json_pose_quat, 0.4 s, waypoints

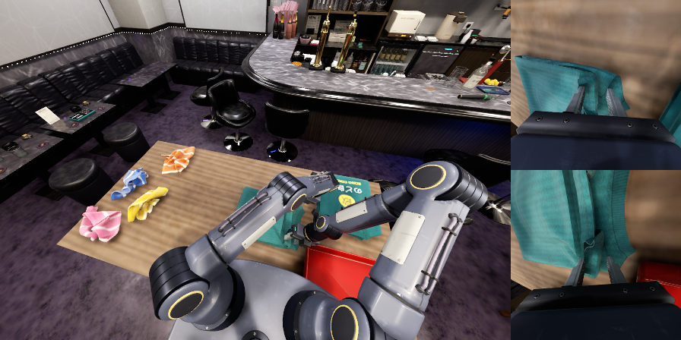R 332 -74 42, 0 44 -90, 1 -90 -44, 40. L 531 -74 41, -1 44 -90, 0 -90 -44, 41. Base. Camera 49 18 818, 62 16 -76, 25 -97 0
{"right": {"position": [0.332, -0.074, 0.042], "rotation": [0.226, -0.974, -0.004, 0.001], "gripper": 0.040}, "left": {"position": [0.531, -0.074, 0.041], "rotation": [0.228, -0.974, -0.003, 0.002], "gripper": 0.041}, "base": [0.000, 0.000, 0.000]}

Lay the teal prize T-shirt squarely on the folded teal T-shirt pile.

{"right": {"position": [0.332, -0.116, 0.058]}, "left": {"position": [0.531, -0.116, 0.057]}}
